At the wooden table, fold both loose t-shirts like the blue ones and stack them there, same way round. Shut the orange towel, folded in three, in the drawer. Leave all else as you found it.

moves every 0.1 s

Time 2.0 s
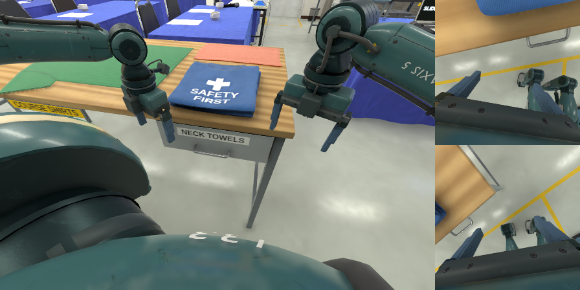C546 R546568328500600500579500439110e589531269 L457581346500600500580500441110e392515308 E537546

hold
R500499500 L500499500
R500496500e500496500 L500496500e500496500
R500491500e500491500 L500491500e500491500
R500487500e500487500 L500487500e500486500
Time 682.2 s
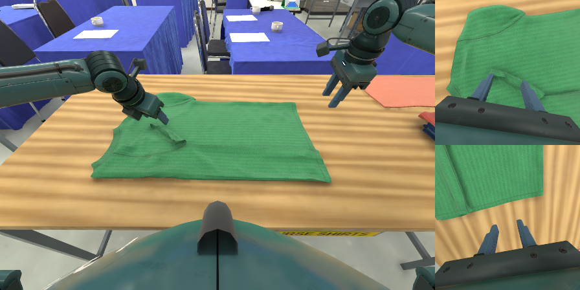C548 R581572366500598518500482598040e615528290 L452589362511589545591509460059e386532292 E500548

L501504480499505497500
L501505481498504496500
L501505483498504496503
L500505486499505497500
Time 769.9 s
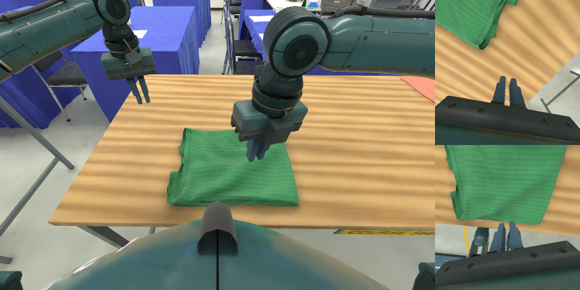C548 R519571311493600500595507530011e596521304 L447573361500600500407500464010e400530303 E500548

R539500501500493498500e531504479 L500500500500496500500
R538501501500493498500e530502477 L500500500500497500500
R538501501500493498500 L500500500500497500500
R539501501500493498500 L500500500500496500500
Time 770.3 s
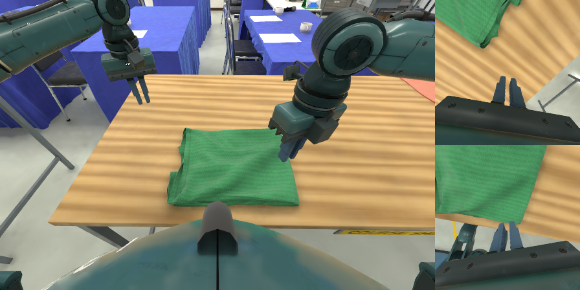C548 R537572311496600500592504540011e610523293 L447573361500600500409500459010e399530303 E500548

R539502501500493498500 L500500500500496500500
R539502501499493498500 L500500500500497500500
R538503500499493499500 L500500500500497500500
R538503500500493499500 L500500500500496500500
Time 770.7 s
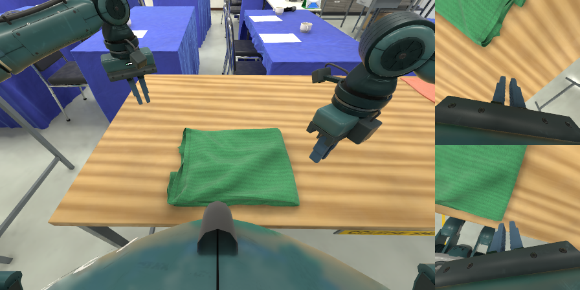C548 R552572312497600500587503548011e621527281 L447573361500600500411500455010e399530303 E500548

R539504500500493498500 L500500500500496500500
R537504499500493498500 L500500500500497500500
R522502499
R507500500
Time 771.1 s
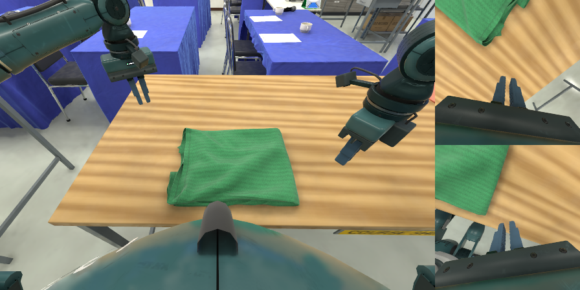C548 R566574312499600500583501556011e628531269 L447573361500600501413500451010e399530303 E500548

hold
hold
R488503501500498500503 L515503496500497500503
R476506502500497500500 L529507493499495500500
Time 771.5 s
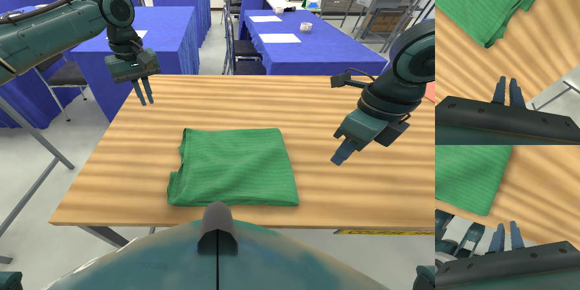C548 R564574312499600500582500557014e627531271 L449574360500600501414501450010e400531304 E500548

R472508502500496499495e487494525 L534511493499495500500
R473509502500496500494 L533512493500495500494
R474511502500497500500 L532513492500495500500
R475513502500497500495 L531514492500495500487
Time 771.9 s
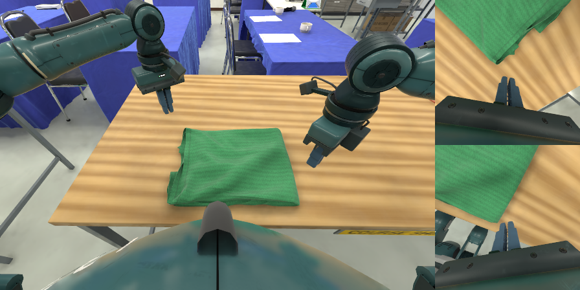C548 R551579313500600500579500562000e621529282 L465580357500600500418500442000e407533308 E500548

R475514501500497500500 L530516493500494500500e515504507
R475515501500497500500 L529517493500494500500
R476516501500496500500 L528517493500495500500
R477516500500496500500 L527518493500495500500
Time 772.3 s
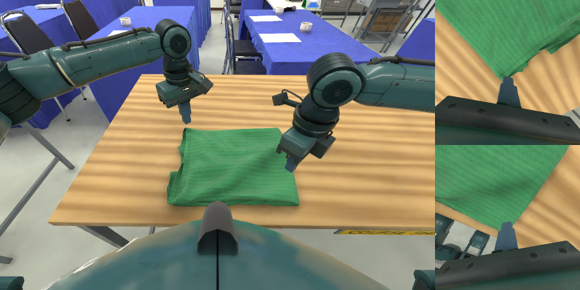C548 R541585313501600499576500566000e613531292 L477586354500600500423500436000e415535311 E500548

R478518500501497500500 L526519493500495500500
R478521501501497501500 L525522493499496500500
R479524501500497501500 L523524494500496500500
R481525500500497500500e482509515 L521524494500496500500
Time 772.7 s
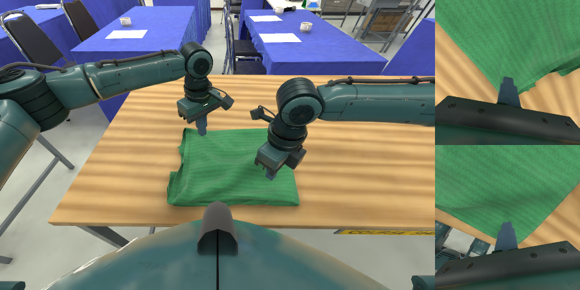C548 R531594314500600500572500569000e605535299 L488595351500600500427500431000e422540313 E500548

R488515499500498500500 L513515497
R496505500 L504505499500499500500
hold
hold
L500500500
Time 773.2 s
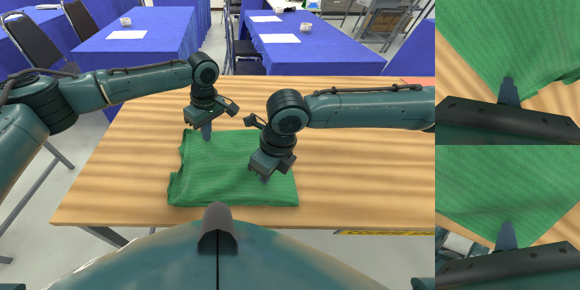C548 R528599314501600500571500570000e603537301 L491600350500600500429500430000e425542314 E500548

L500501500
L500502500
L500503500
L500503500
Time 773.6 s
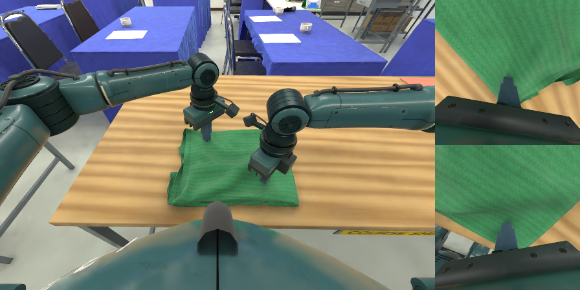C548 R528599314500600500571500570000e603537301 L491601350500600500429500430000e425543314 E500548

L500503500
L500503500
L500503500
L500503500
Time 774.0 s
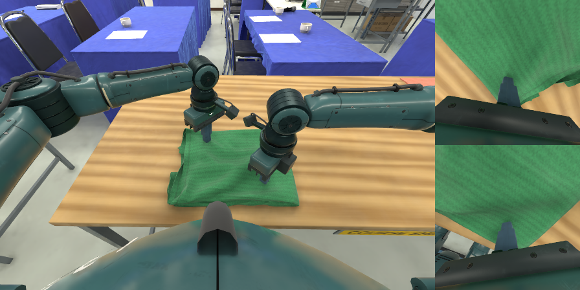C548 R528599314500600500571500570000e603537301 L491602350500600500429500430000e425544314 E500548

L500503500
L500503500
L500503500
L500503500
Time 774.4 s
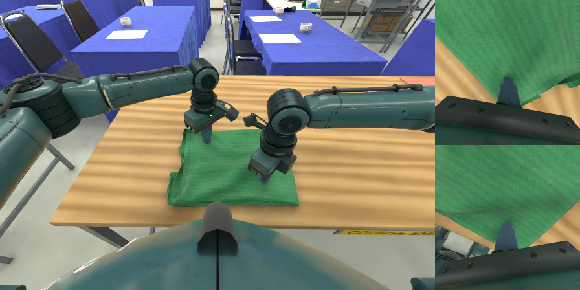C548 R528599314500600500571500570000e603537301 L491603350500600500429500430000e425544314 E500548

L501502500
L501502500
L500503500
L500503500
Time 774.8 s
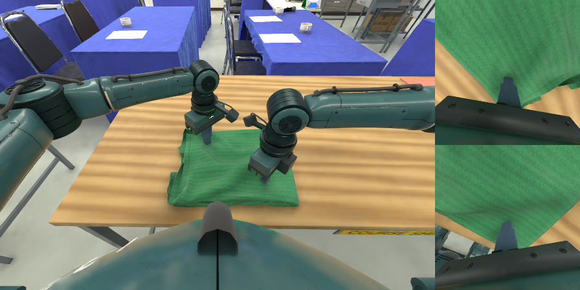C548 R528599314500600500571500570000e603537301 L491605350500600500429500430000e425545314 E500548

L500503500
L500503500
L500503500
L500504500
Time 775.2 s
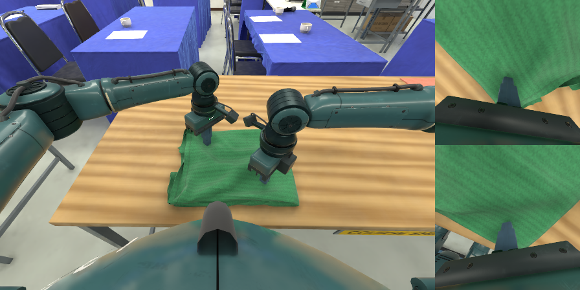C548 R528599314500600500571500570000e603537301 L491605350500600500429500430000e425545314 E500548

L500504500
R500500500 L500505500
L500500500
hold
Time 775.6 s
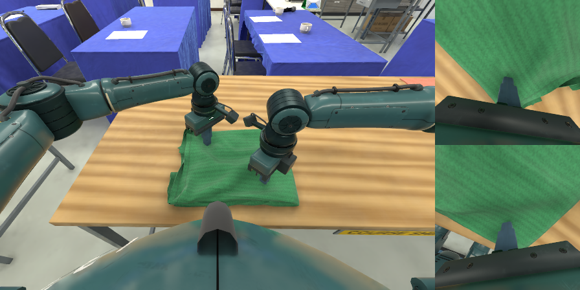C548 R528599314500600500571500570000e603537301 L491605350500600500429500430000e425545314 E500548

hold
hold
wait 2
R500501500
R500502500
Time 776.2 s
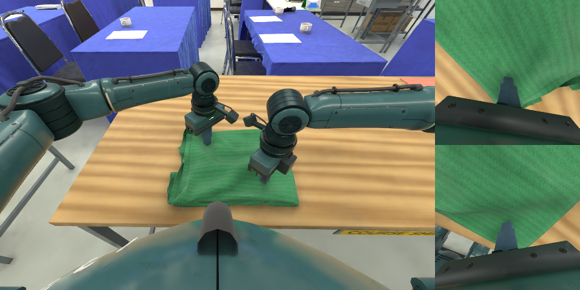C548 R528599314500600500571500570000e603537301 L491605350500600500429500430000e425545314 E500548

R500503500
R500503500
R500503500
R500503500
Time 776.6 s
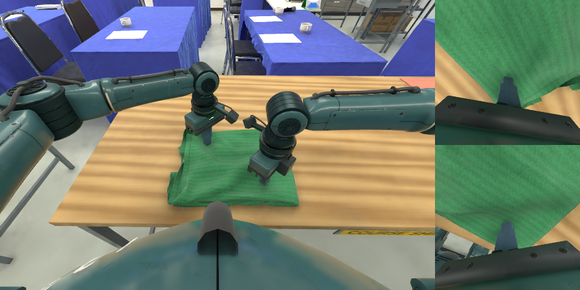C548 R528600313500600500571500570000e603538301 L491605350500600500429500430000e425545314 E500548

R500503500
R500503501
R500503501
R500503500
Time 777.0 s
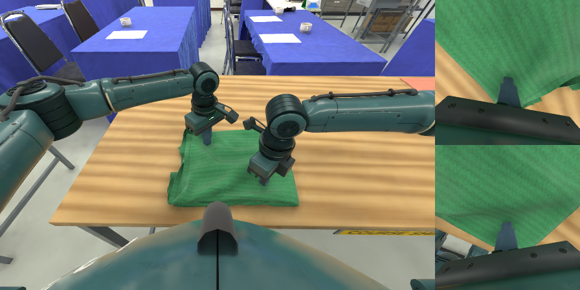C548 R528602314501600500571500570000e602538301 L491605350500600500429500430000e425545314 E500548

R500503500
R500503500
R500503500
R500503500
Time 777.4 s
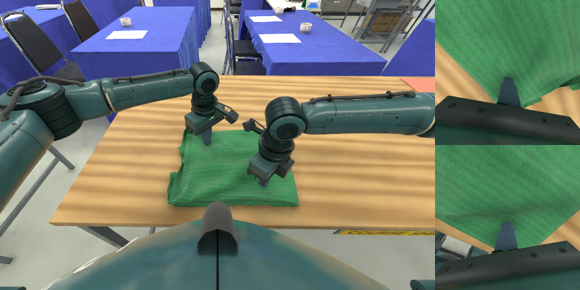C548 R528603314500600500571500570000e602539302 L491605350500600500429500430000e425545314 E500548

R500503500
R500503500
R500503500
R500504500
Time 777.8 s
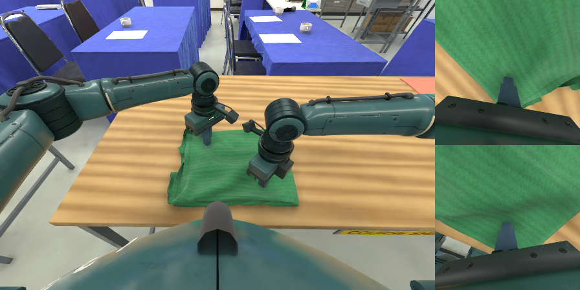C548 R528604314500600500571500570000e602540302 L491605350500600500429500430000e425546314 E500548

R500500500 L500500500
hold
hold
hold
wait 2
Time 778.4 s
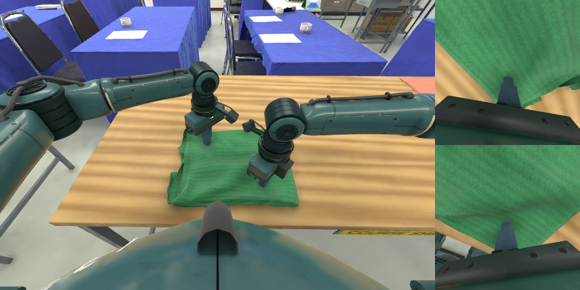C548 R528603314500600500571500570000e602539302 L491605350500600500429500430000e425545314 E500548

R504502504500495500500 L497502498500495500500
R507503508500490501500 L494503496500490500500
R508502510499489500500 L493503494500489500500
R508502510499489500500 L493502494500489500500
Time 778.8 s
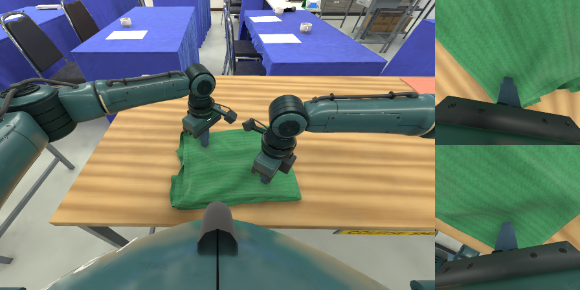C548 R530603316500600500563500578000e604539301 L489606348500600500437500422000e423546313 E500548

R507502511500488500500 L493502493500489500500
R506502511500488500500 L493502492500488501500
R506502511500489500500 L494502492499488501500
R506502512500489500500 L495502493499488500500
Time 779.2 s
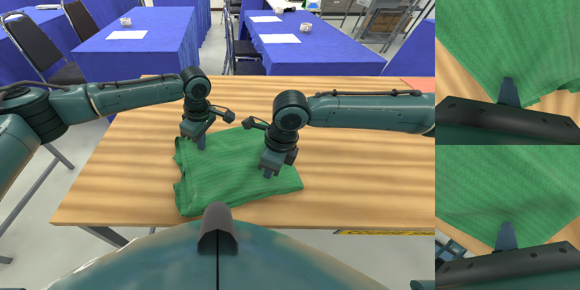C548 R533603321500600500546501589000e605539300 L487606345500600500454500411000e419547312 E500548

R505502512500489500500 L495502492499489500500
R505502512500488500500 L495502492500489501500
R505502513500488500500 L496502491500488501500
R504502513500489500500 L496502491499488500500
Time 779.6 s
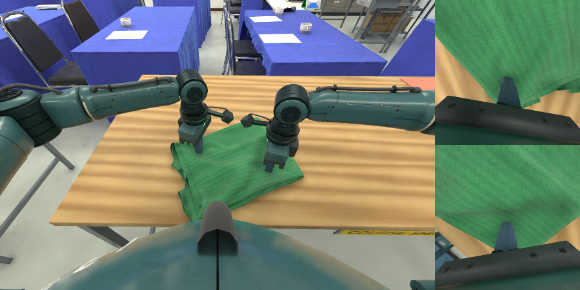C548 R535603326499600499530501595000e605539299 L485605341500600501470501405000e416547311 E500548

R503502512500489499500 L497502491499489500500
R503503512500488499500 L497502491499489501500
R503503513500488500500 L497502491500488501500
R502502513500489500500 L498502491500488500500
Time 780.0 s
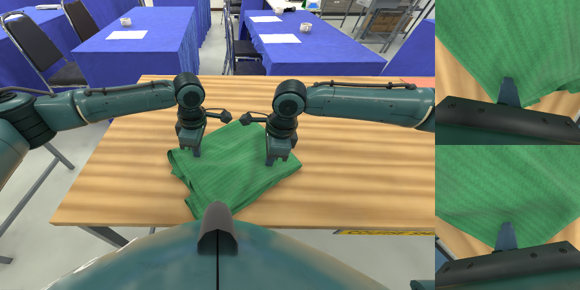C548 R536603331500600500515500599000e604539300 L484606338500600500485500401000e414548310 E500548

R501503513500489500500 L498502491499488500500
R501503512500489500500 L499502492499489501500
R501502507500493500500 L500502495
R501503503 L500502498
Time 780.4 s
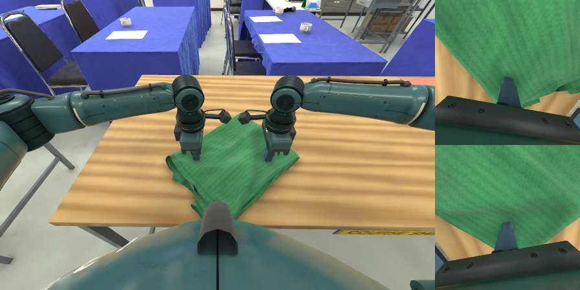C548 R536603335500600499501501600000e603539301 L484606335500600500499500400000e413548310 E500548

hold
hold
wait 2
R501503505500495500500 L500503496500495500500
R501503509500491500500 L500503492500491500500
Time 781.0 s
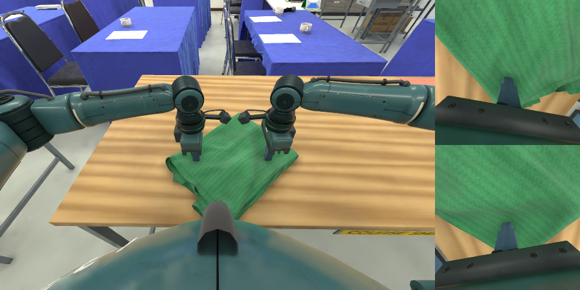C548 R536603336500600500496500600000e603539301 L484606334500600501504501400000e413549310 E500548

R500503511500490500500 L500503490499490500500
R499503510500490500500 L501503489499489500500
R499503509500489500500 L501503489499489500500
R499504509500489500500 L501504489499490500500
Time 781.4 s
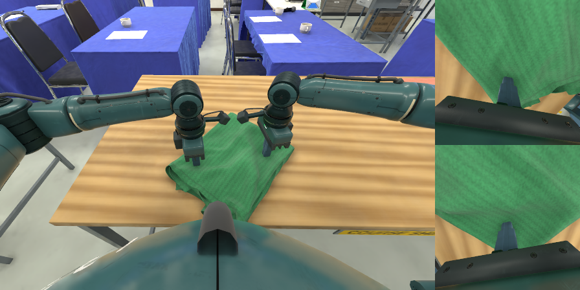C548 R535603340500600500481500598000e601540303 L484606329500600500519500402000e412550309 E500548

R499504509500490500500 L502504489499490500500
R499503509500490500500 L502503488499489500500
R498503508500489500500 L502503488499490501500
R497504507501489500500 L503503488499490501500
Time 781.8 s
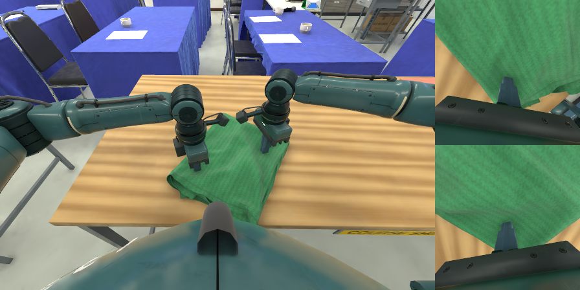C548 R534603343500600500466500594000e599540304 L486606325500600500534500406000e411551309 E500548

R496504507501489500500 L504504488499490500500
R496503507500490500500 L504504488499490500500
R496503506499490500500 L504503487499489500500
R496504505500489500500 L505503487499489500500
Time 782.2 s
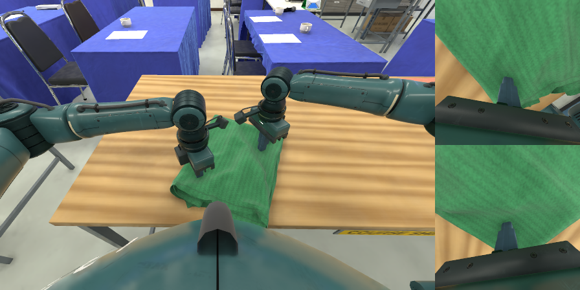C548 R533603346500600500452500588000e596540306 L487606320501600500549500413000e412552309 E500548

R495504505500489500500 L505503487499490501500
R494503505500489500500 L505503488500490501500
R494504504500489500500 L505504488500490500500
R494504504500490501500 L506504488499490500500
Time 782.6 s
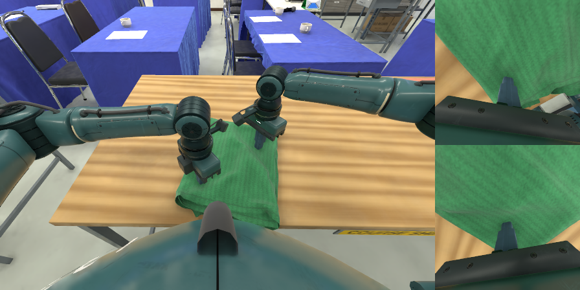C548 R530603347500600500438500579000e594540307 L490606315501600501562500421000e414553309 E500548

R493503504500490501500 L506503488499490500500
R494504503500490500500 L506503488499490500500
R496504501500493500500 L504504492499494500500
hold
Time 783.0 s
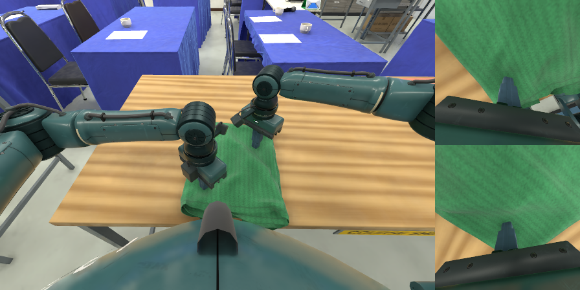C548 R528603348500600501430500571000e592540308 L492606311501600500570500429000e416555310 E500548

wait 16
L500503498
R498504495499499500500 L501503492498499500500
R497504490 L501504487498498501500
R498504487499498500500 L501504484498499501500
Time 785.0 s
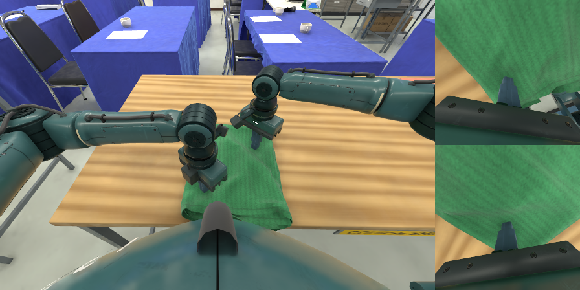C548 R528603346500600501429500571000e592540308 L492605308500600499571499430000e416555309 E500548

R499504486499498500500 L501504483497499501500
R499504485 L501504483496499500500
R499504484499499500500 L501504483496499500500
R499504484 L500504483496499501500
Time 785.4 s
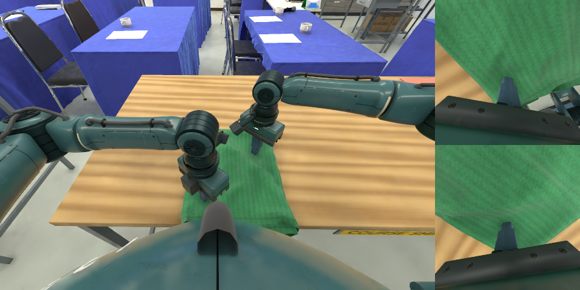C548 R527603341500600501428499569000e594541307 L492605302500600496573497431000e417556309 E500548

R500504484499499500500 L500504483496499501500
R500504484499499500500 L500504483496499501500
R500504483 L500504482496500500500
R500503483499499500500 L500504482496500500500
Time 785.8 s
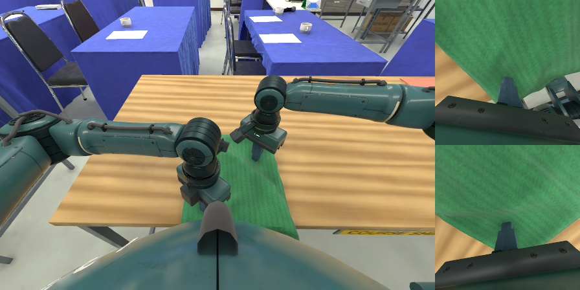C548 R527603334500600501427499568000e597541305 L493605295500600491574494433000e418558309 E500548

R500503484 L499504484495500501500
R500504489 L499504489
L500504495498500500500
hold
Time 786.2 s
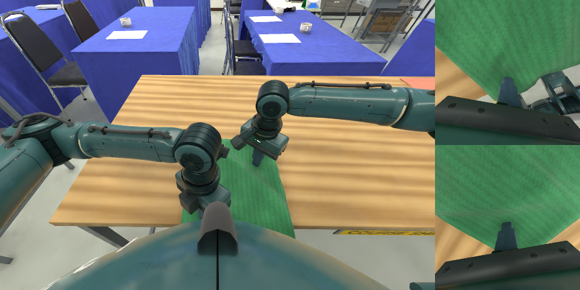C548 R527603330499600501426499568000e598541305 L493605291500599488574492433000e419559309 E500548

hold
hold
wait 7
R501501498 L500501499
R501488498499503499500 L499488501500504500500
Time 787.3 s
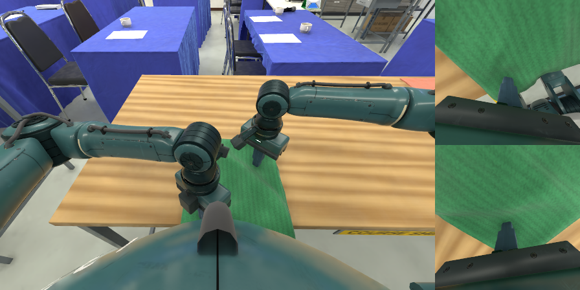C548 R527603330500600500426499568000e598541304 L493605291500599487574492433000e418559309 E500548

R500473499499508499510 L499474503502509500510
R499468498499512499509 L498469506502513499509e502473508
R499471497500515499511 L497471508502515499512e497468507
R498474495500517500500 L496473510502516499500
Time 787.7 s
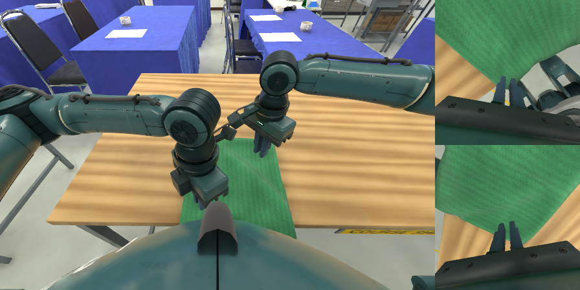C548 R526588329501600499442501581014e598535305 L491590294499600491558493419014e419547312 E500548

R497474493500517500510 L495474511502517499511e494476501
R498477491500517499500 L493476512501517499500e491479499
R497478490500516499506 L491477513501517499506e490479498
R495480488501516500500e499492500 L489480515502517499500e488481496
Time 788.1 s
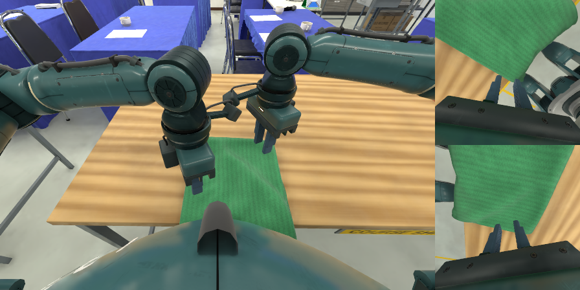C548 R525578324501600499464501593027e597529304 L488579299499600494535495407027e415537311 E500548

R495482485500517500507e499487499 L488483517502516499507e487483494
R495485484500517500500 L487485519502516499500e486485493
R494488482500517499506 L486488519502517499506e485487492
R493491480500516499500 L485492521502517499500e485493492
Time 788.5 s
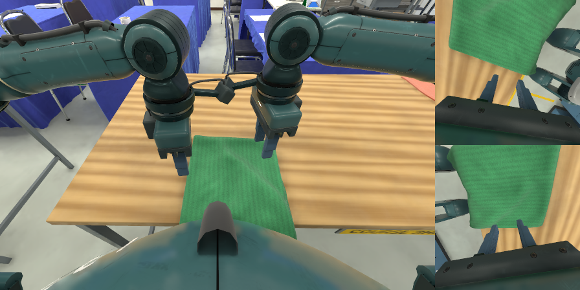C548 R523571317501600499489501599040e597524304 L482573308499600497511497401040e409530308 E500548

R494494480500515500500 L485495521502515499500
R496498487500510500500 L490497514502509500500
L497500505501504500500
R500500500 L500500500500501500500
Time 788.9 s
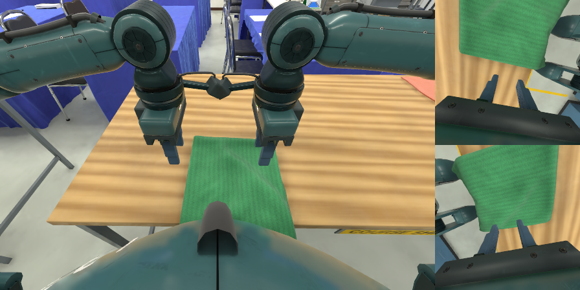C548 R521570312501600499501501600040e596522304 L479572313500600499499499400040e405530306 E500548

hold
L500500500
B498496500
B495489500
B491482499
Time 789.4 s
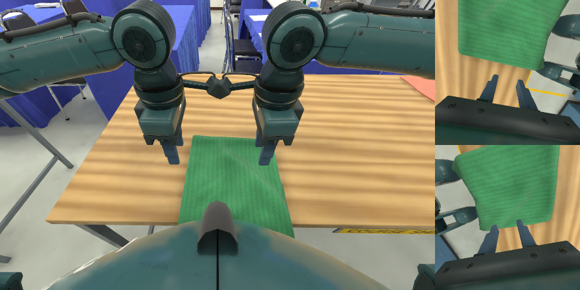C548 R521570312501600499501501600040e597522304 L479572313500600499499499400040e406530306 E500548

B488476499
B485471499
B484468499
B484468498
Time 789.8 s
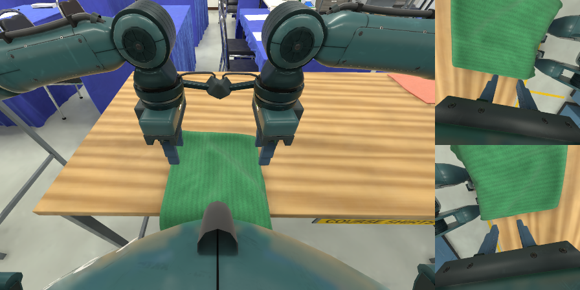C548 R521570312501600499501501600040e596522304 L479572313500600499499499400040e405530306 E500548

B484469499
B485471499
B487475499
B491481499
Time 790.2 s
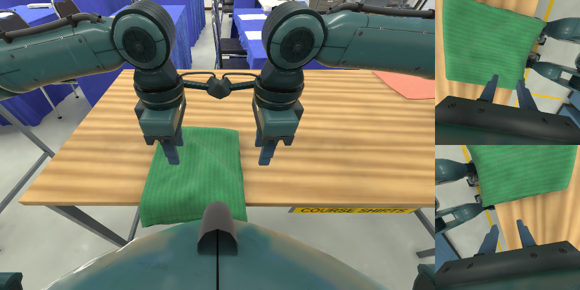C548 R521570312500600499501501600040e595522304 L478572313500600499499499400040e405531306 E500548

B494488500
hold
hold
B501499500
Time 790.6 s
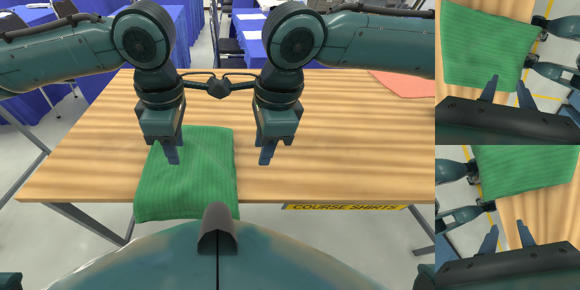C548 R521570312501600499501501600040e596522304 L479572313500600499499499400040e405530306 E500548

B501496500
B500494499
B500493499
B500492500
